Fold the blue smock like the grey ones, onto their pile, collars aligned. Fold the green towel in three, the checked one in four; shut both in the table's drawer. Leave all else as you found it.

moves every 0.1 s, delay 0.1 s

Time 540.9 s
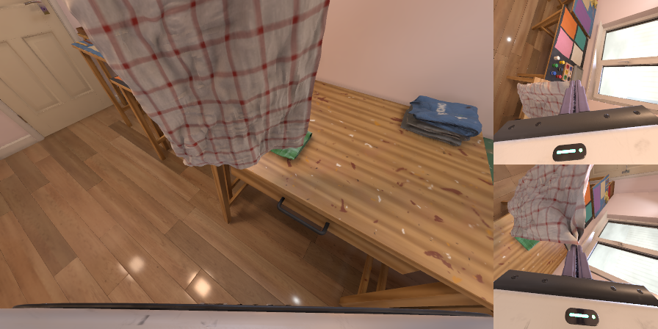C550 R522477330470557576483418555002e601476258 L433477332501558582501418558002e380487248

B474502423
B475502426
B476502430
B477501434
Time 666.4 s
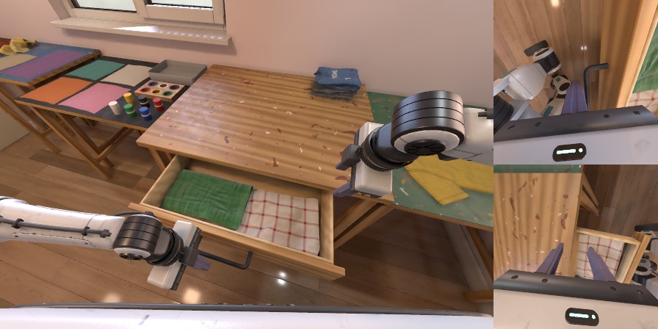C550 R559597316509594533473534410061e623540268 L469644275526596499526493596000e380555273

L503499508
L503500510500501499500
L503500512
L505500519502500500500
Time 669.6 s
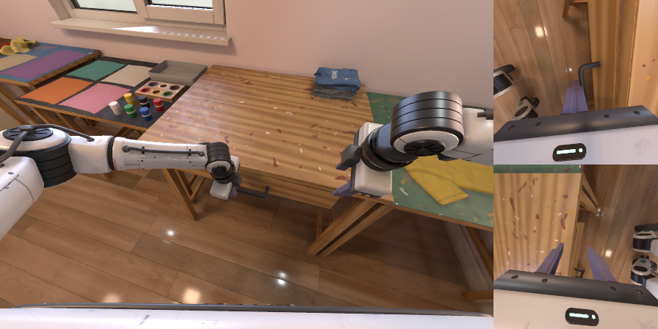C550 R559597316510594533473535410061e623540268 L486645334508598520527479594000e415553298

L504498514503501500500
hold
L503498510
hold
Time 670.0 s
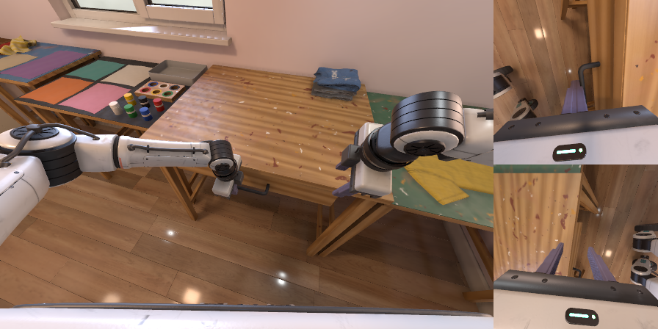C550 R559597316509594533473535410061e623540268 L487645337506598521528478594000e416553299

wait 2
L503498511
L504498512
L504498512503500499500
L504498512
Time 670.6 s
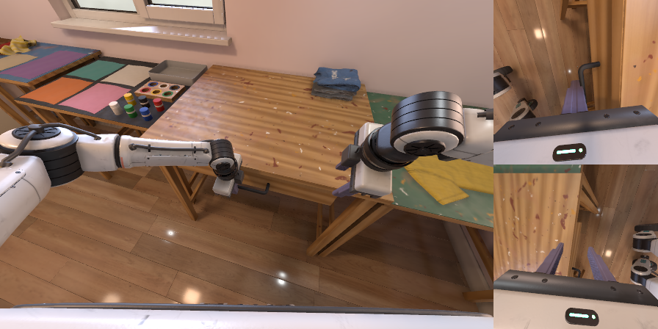C550 R559597316509594533473535410061e623540268 L487645337506598521527478594000e417553299

L504498512
L504498512
L504498512
L504498512
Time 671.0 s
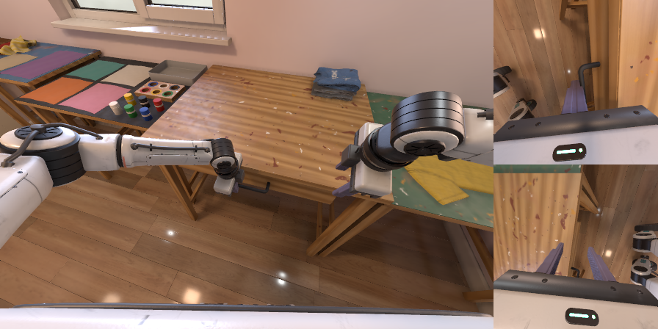C550 R559597316509594533473535410061e623540268 L488645339506598521527478594000e418553299

L504498512
L504498512
L504498512
L504498513
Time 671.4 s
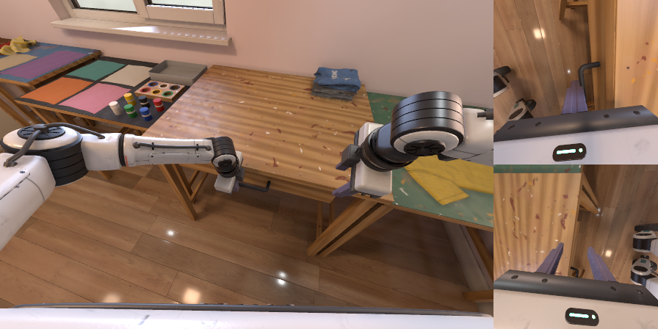C550 R559597316509594533473535410061e623540268 L488645340506598521527478594000e418553299

L504498514
L505498515
L500501501500500500500
hold
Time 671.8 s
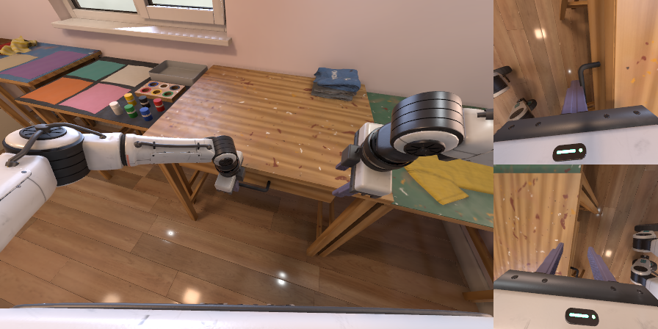C550 R559597317510594533473535410061e623540269 L488645340506598520527479594000e419553299

hold
hold
hold
hold
L499499496
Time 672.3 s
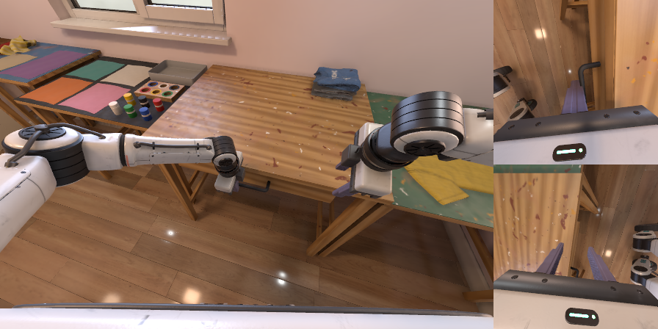C550 R559597316509594533473534410061e623540268 L488645340506598520527479594000e419554299

L497496491
L493494485501500500500
L491491481501500500510
L486486480501501499500
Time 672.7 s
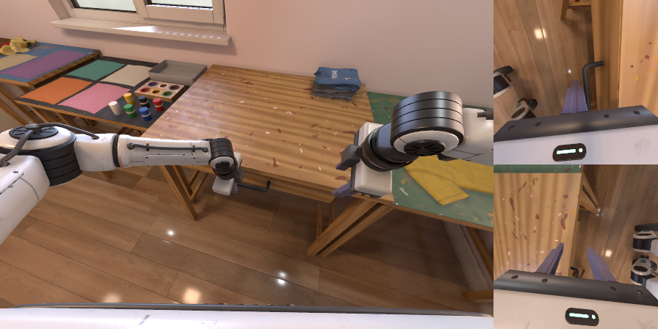C551 R559597316509594533473534410061e623540268 L486643336506598521527478594000e415553298

L480481481500501499522
L475475484499500499500
L472471487498500499535e467479487
L469469489498500498500e467477484
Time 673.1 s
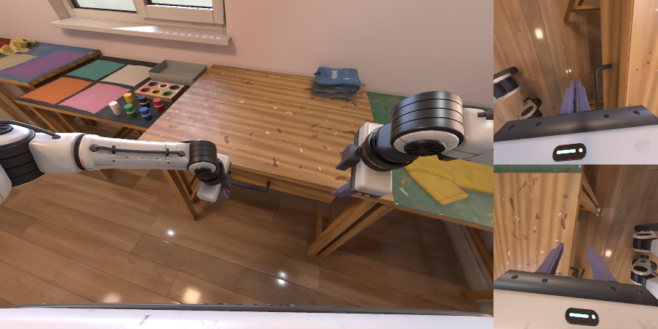C550 R559597316509594533473534410061e623540268 L478635328508597522527477593014e403548294

L468470490498500498513e467482480
L468470492e467485477
L468470494499500499513e470483476
L467471497498500499500
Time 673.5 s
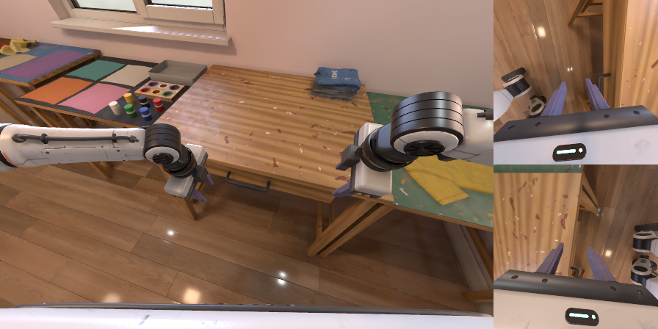C550 R559597316509594533473534410061e623540268 L465622323511597520527478594048e388540285

L466472500498500499512
L467475501499500498500
L469477502500500499508
L473481502499500499500
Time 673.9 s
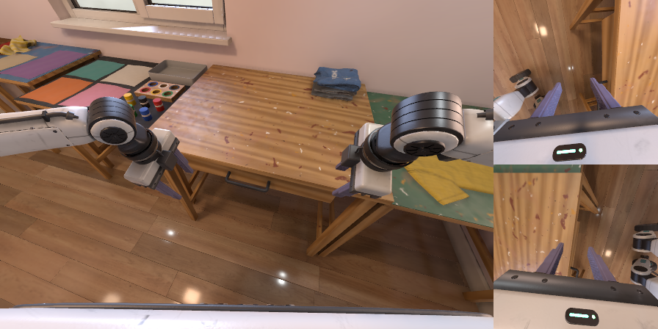C551 R559597316509594533473534410061e623540268 L450609323513597519526478594073e376534273

L478484502499500499504
L483488501
L489491501
L495495501
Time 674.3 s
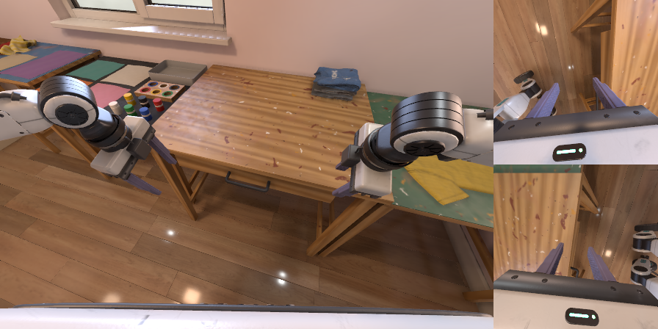C551 R559597316509594533473534410061e623540268 L440602323515597518526479594085e371532265

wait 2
L500501500
hold
L500501499
L500501499
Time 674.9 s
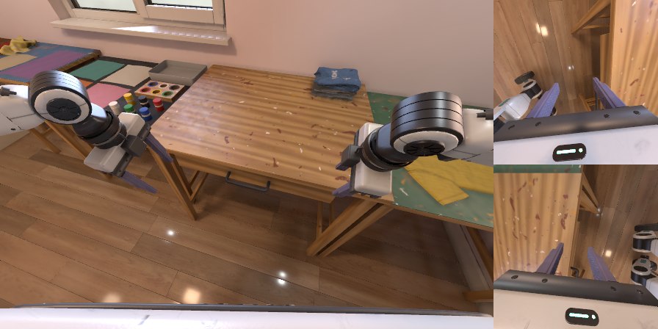C550 R559597316509594533473534410061e623540268 L439601324514597518526479594085e371532264

hold
hold
hold
hold
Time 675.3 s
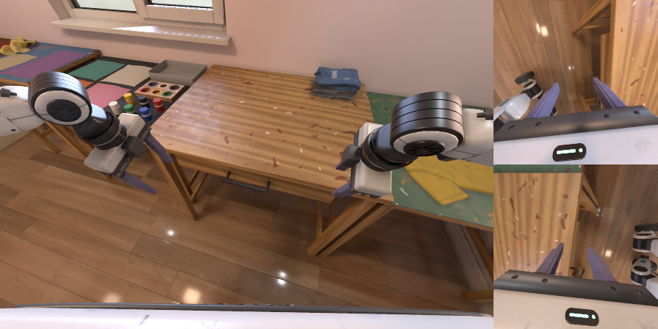C551 R559597316509594533473534410061e623540268 L439601323514597518526479594085e370532264

hold
hold
hold
hold
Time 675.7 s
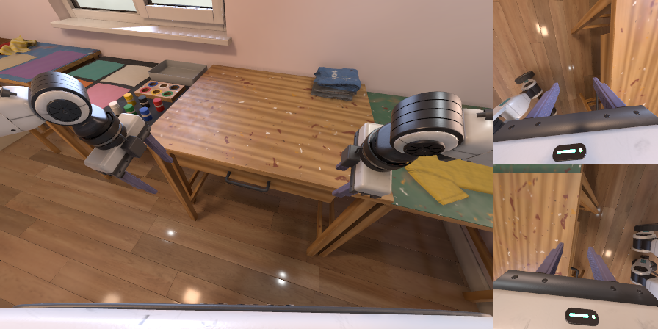C551 R559597316509594533473534410061e623540268 L439601323514597518526479594085e370532264

done
